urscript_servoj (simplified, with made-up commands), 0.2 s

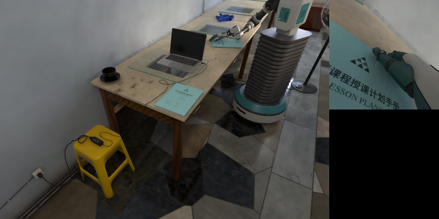R joints -25 42 117 -23 -55 80, 386 -450 761, 30 -23 -93, 74 -55 38, 17, tips 69 88 87, 30 115 118, 5 125 124, -19 117 118, -43 99 102. Torso joints 265. Base. Camera 1807 1111 1579, -34 -68 -65, -89 46 -2
servoj([-0.4378, 0.7389, 2.0416, -0.4092, -0.9614, 1.3927])
rq_move(209)
set_thumb([0.069, 0.088, 0.087])
set_index([0.030, 0.115, 0.118])
set_middle([0.005, 0.125, 0.124])
set_ring([-0.019, 0.117, 0.118])
set_little([-0.043, 0.099, 0.102])
set_torso([0.265])
set_base([0.000, 0.000, 0.0000])

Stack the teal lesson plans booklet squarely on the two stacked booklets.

servoj([-0.4420, 0.5523, 2.1361, -0.4809, -1.0027, 1.2415])
rq_move(217)
set_index([0.031, 0.113, 0.118])
set_middle([0.006, 0.120, 0.126])
set_ring([-0.019, 0.116, 0.119])
set_little([-0.043, 0.099, 0.103])
